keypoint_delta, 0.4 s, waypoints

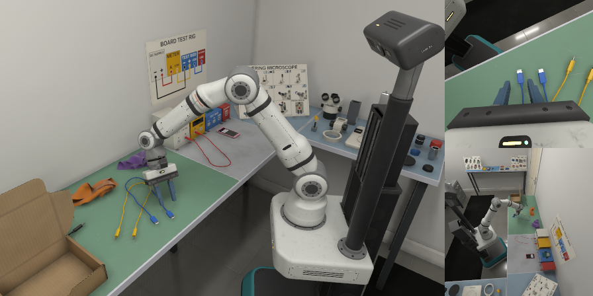R -180 745 879, 24 90 -37, -84 0 -55, 36. Base. Camera 800, 1 51 86, 100 -2 0

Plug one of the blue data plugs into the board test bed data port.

R500507496501500501501500501 B500500500
